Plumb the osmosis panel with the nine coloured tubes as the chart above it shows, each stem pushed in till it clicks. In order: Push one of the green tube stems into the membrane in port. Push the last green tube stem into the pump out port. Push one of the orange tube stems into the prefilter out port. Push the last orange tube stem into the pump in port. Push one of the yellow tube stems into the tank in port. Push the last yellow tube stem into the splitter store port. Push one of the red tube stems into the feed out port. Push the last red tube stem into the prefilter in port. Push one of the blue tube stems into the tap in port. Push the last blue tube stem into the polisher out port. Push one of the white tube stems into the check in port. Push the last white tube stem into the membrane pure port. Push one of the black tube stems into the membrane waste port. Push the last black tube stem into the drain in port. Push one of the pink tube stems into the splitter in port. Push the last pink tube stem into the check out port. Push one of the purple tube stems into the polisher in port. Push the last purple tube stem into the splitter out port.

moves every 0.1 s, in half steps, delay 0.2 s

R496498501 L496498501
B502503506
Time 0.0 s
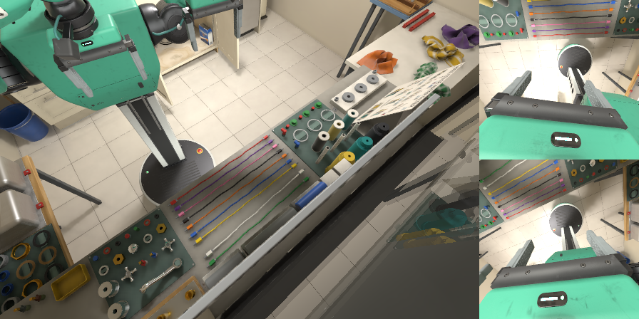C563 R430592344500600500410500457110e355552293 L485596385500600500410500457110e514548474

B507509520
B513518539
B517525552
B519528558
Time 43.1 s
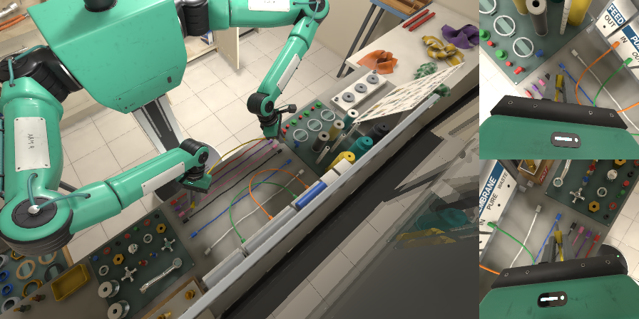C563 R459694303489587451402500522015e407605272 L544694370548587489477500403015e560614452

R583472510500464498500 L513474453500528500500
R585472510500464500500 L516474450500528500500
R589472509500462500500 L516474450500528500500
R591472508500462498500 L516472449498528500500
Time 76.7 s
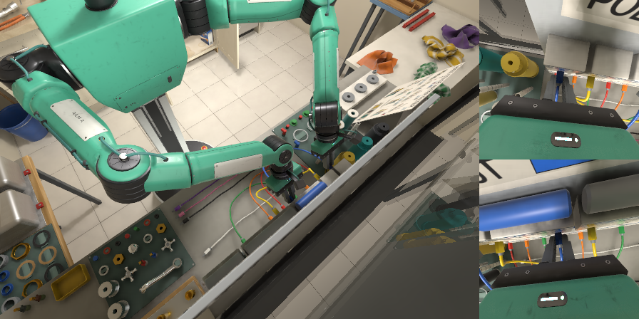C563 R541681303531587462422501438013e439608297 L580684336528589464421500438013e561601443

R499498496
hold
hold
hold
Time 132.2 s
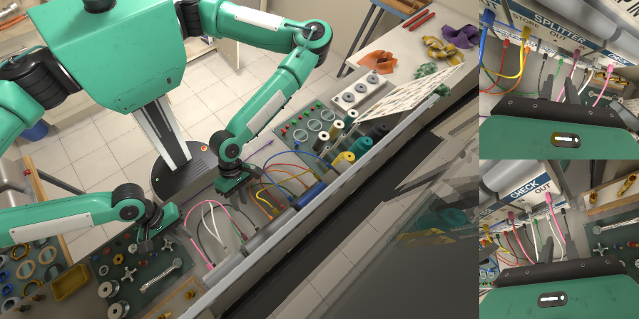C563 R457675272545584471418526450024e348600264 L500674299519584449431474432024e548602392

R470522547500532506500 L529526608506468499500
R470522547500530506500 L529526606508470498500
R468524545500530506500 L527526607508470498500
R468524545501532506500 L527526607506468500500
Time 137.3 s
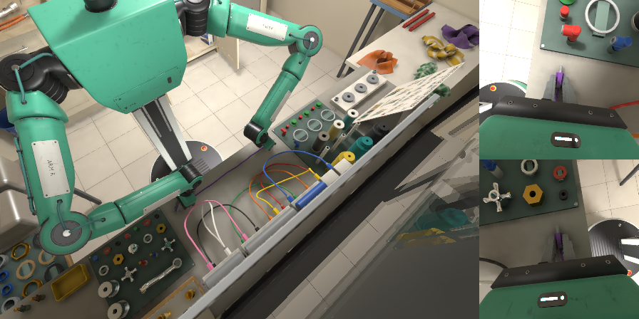C563 R432731309460587469439500579015e390644273 L536733391539587531561500421015e558632437

R499428502500496500500 L495420497500506500500
R504420501500488500500 L494416493501512498500
R509420504500480500500e524434488 L491418490501520498500e507456504
R516424504498470500500e539418490 L490422484502530500500
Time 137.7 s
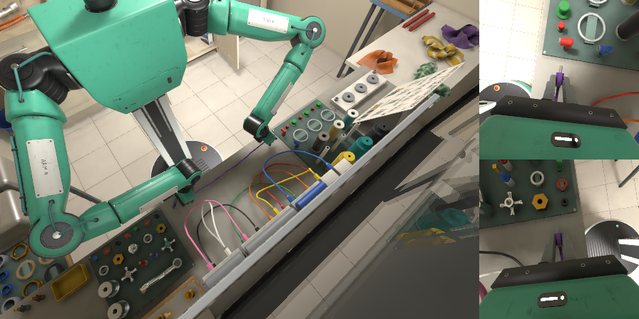C563 R433720309461587469438500578015e389638271 L535720390540587529560500420015e559626441

R522428505498464500500e536426495 L491428480500536500500
R528436505500462502500 L492436475500538500500
R536440503500462502500 L494440468500538500500
R543446499500462500500 L497446462500538500500
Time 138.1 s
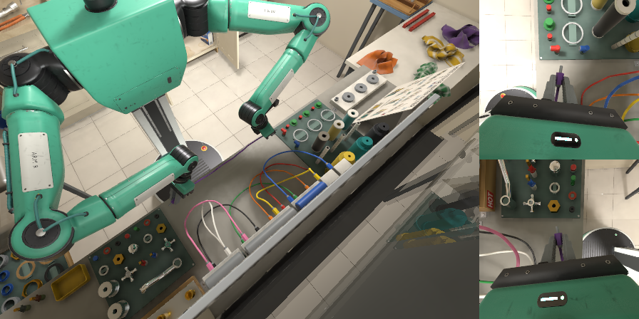C563 R436704310469587461423501564015e395624269 L534703387545587521542500409015e561617442

R551452497500460500500 L499450457500538500500
R555454497500460500500 L501452454500538500500
R555454497500462498500 L501454454500538500500
R553454497500462498500 L499454455500538498500
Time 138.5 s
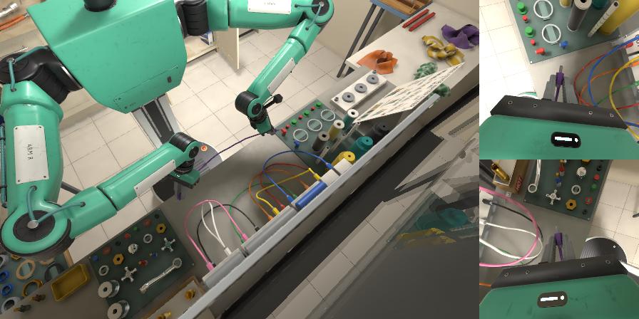C563 R446692310480586454408500539015e400614270 L534692379549587508515500401015e561610442

R553454499500462500500 L497452453500538498500
R555454498500460500500 L498454451500538500500
R559458496502460500500 L500458451500538500500
R565468490501462498500 L504468443500538500500e497476488
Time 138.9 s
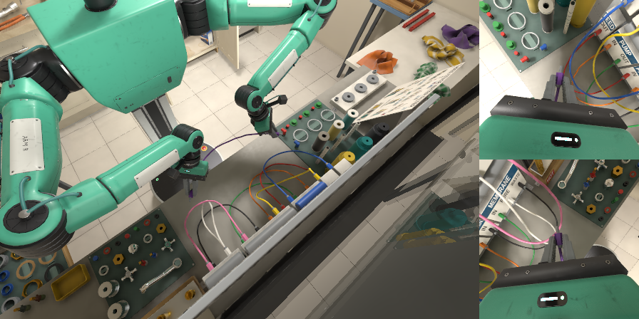C563 R458682309494586450401500512015e405605271 L534682369550586493487500401015e561604442

R575480485500462498500 L508480432500538500500e500478484
R585492479500462500500e514500507 L515496422500538500500e500486475
R595500474500460500500e514512505 L520506415500538500500
R596504472500460498500 L519510411500538500500
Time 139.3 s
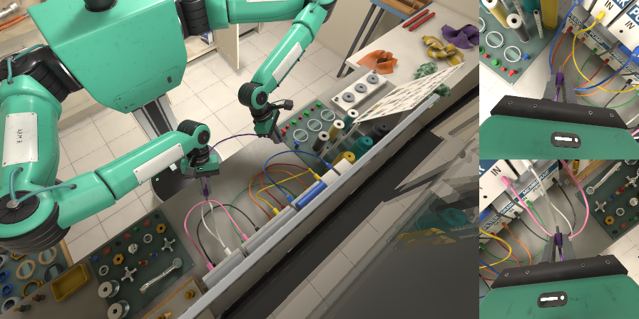C563 R473676307509587451402500483015e407598272 L535676357546587480460500408015e561599440

R596506470500462498500 L519510411498538500500
R589508469500464498500 L520510417498534500500
R580510467501468498500 L522512424498530500500
R563516464501476498500 L527518434500524500500
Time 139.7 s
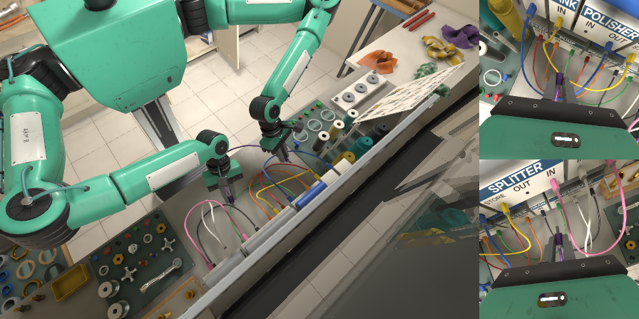C563 R494677300522587455410499456015e411600274 L540678338538587468436500423015e560598432

R547520464500484500500 L528520446500516500500
R531520467500490500500 L523518461498508500500
R518514475 L516514475498504500500
R505506486 L507506488
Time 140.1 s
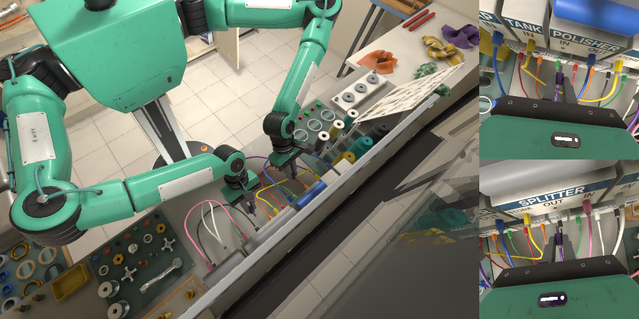C563 R508680293530587460420500440015e414603276 L546682323532587462423500436015e560600425

hold
R496498501
hold
hold
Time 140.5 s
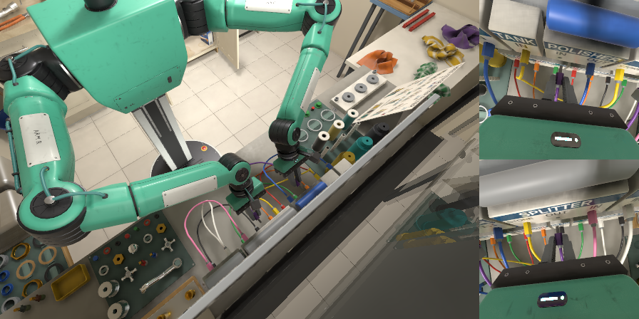C563 R511682289531587461421500438015e414604276 L549684320531587461422500437015e559601423

R499496490 L508496498500502500500
R502494483 L516492496500504500500
R504494483500498498500 L515492494500504500500
R503496489 L506496492
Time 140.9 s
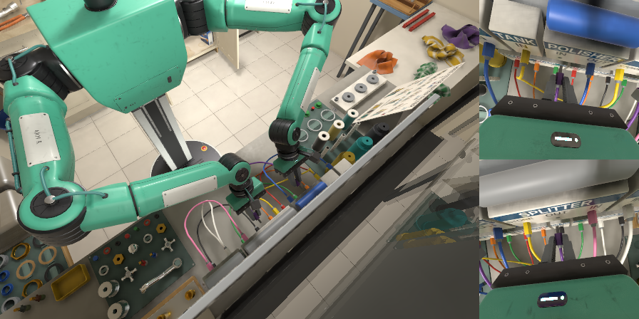C563 R511682288531587461421500438015e414604276 L549684319531587461422500438015e559601424

R505498488 L506498490
R507498486 L507498488
R504498491 L504496491
hold
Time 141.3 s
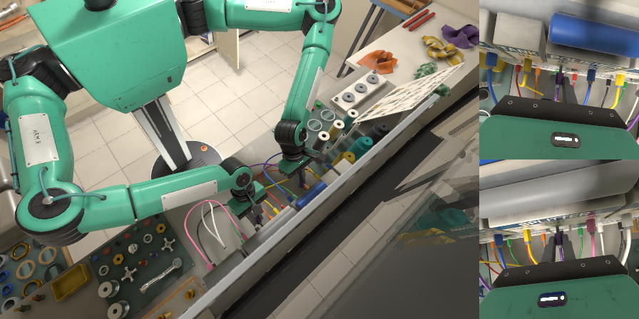C563 R513682285531586461422500438015e414604276 L552684318530587460421500439015e559601423

hold
hold
L500498498500500498500
R500498498
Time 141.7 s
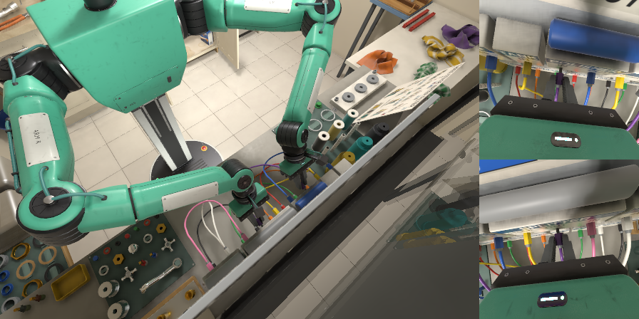C563 R514682284531587461422500438015e414605276 L553684317530587461421500439015e559601423

R504498491 L504498491e497492486
R511498485 L510496483e496494483
R515498478 L513496478
R515498478 L515496478
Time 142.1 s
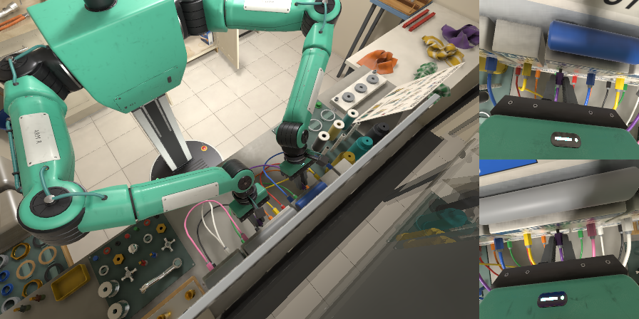C563 R514681283531587461422500438015e414605276 L554684316530587461421500439015e559600422

R515498478498500499500 L515498478
hold
R506498490 L506496490
R501498496 L501498496
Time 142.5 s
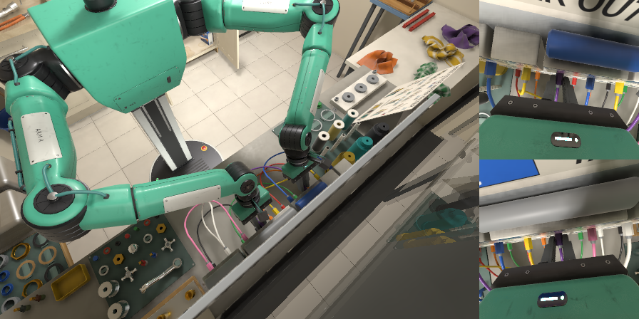C563 R515681282530587462422500438015e415606277 L555684315530588462421500439015e558600419

R500498498 L500498498
hold
hold
R501498496498500499510 L501498496498500499510
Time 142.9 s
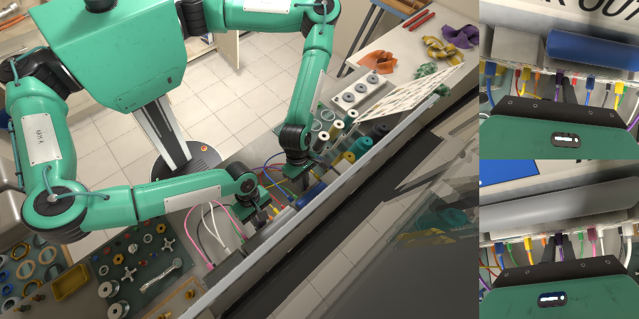C563 R515681282530587461422500438015e415606276 L555684315530587461421500439015e559600420

R501498496498500499509 L501498496498500499509
R500500498 L498498499
hold
hold
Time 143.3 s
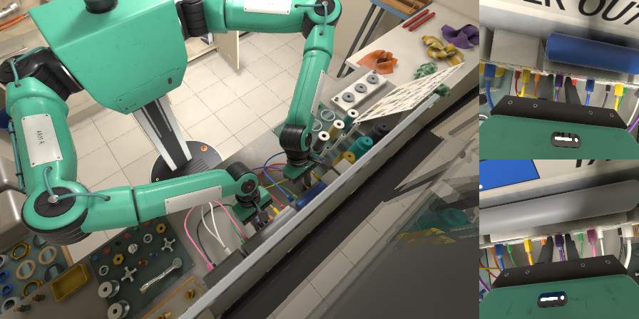C563 R516681281530587461421499438024e415605276 L555684314530587461421500439024e559600420

hold
hold
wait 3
R494498501 L496498501
hold
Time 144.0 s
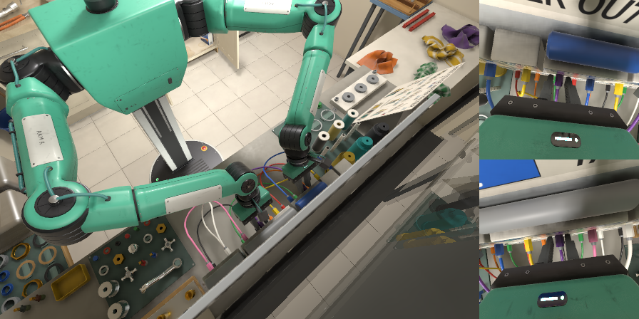C563 R516682282531586460422499438024e415605276 L555684314530587460421500439024e559600420

hold
L496498501
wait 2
R490482509 L490482511
R480468519 L481468521
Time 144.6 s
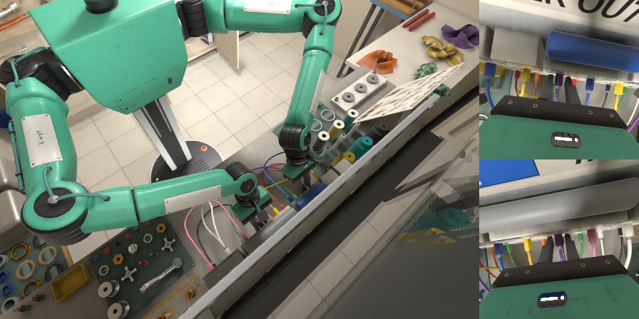C563 R515682282531586460422499438024e415605276 L555684314530587460421500439024e559600420

R469454534 L470454536
R457452544 L461452549
R440456548 L457454560
R427464545 L455464569
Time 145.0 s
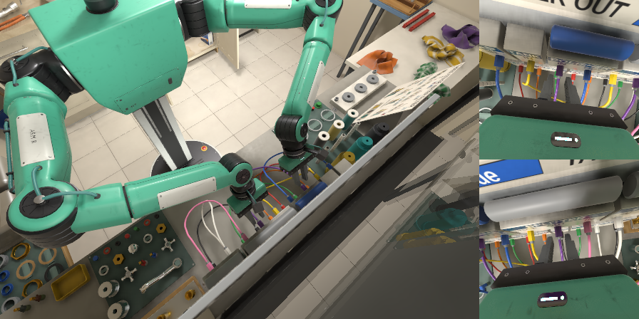C563 R511675287531586460422500438024e413602275 L551677320530587460421500439024e559598425

R412474537 L458472572e503488555
R404484530 L463480575e502490555
R397490526 L466486577502498500500e500494558
R395494524 L468488576
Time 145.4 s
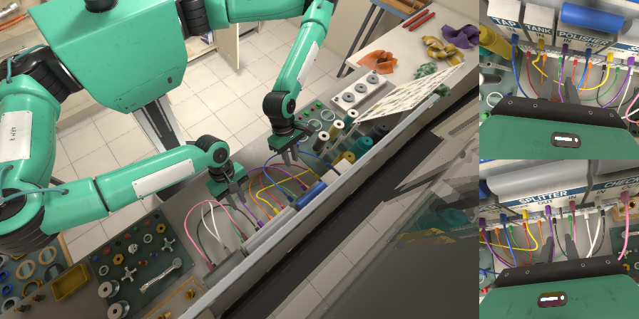C563 R495668296531586460422500438024e405595272 L543670334530586460421500439024e560595437

R398492522 L467488574
R404492520 L470488569
R420496516 L475492558
R441496513 L482492542
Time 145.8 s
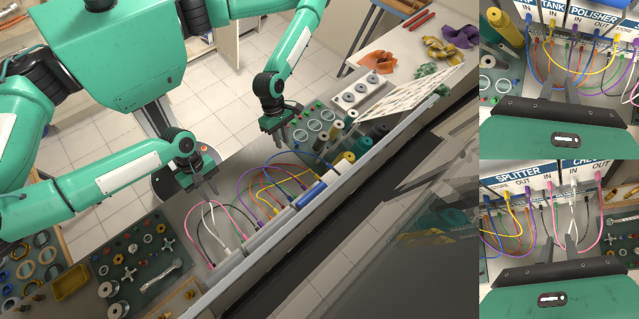C563 R474666301532586460422500438024e391593267 L536667350531587461421500439024e560594451

R468498506e483492496 L489494523
L496498507
hold
hold
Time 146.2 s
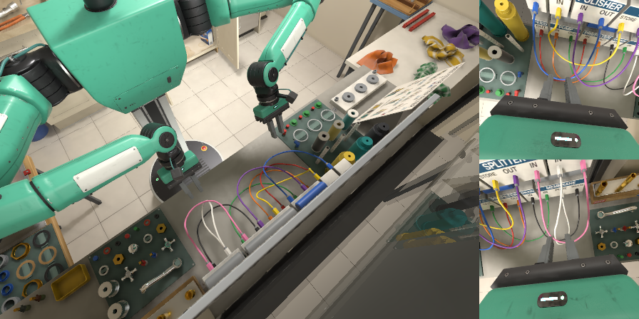C563 R464666304531586460422500438024e383592265 L533666358531587461421500438024e559596459

R496498501
hold
hold
hold
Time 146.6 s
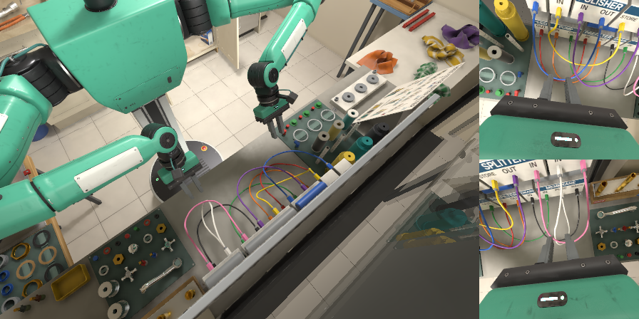C563 R464666304531586460422500438024e384591265 L533666358531587461421500438024e559596459

hold
hold
hold
hold
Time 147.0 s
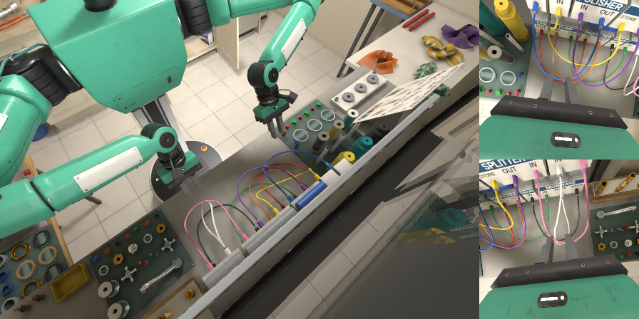C563 R464666304531586460422500438024e383591265 L533666358531587461421500438024e559595459

hold
hold
hold
hold
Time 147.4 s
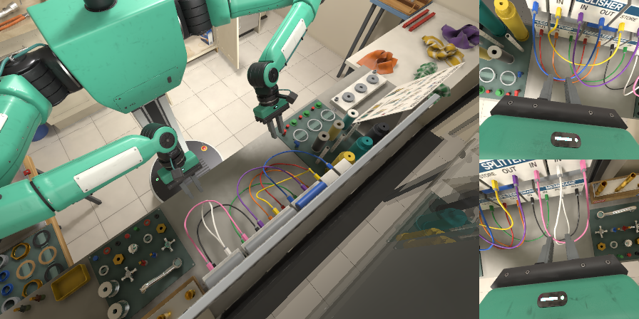C563 R464666304531586460422500438024e383591265 L533666358531587461421500438024e559595459

done
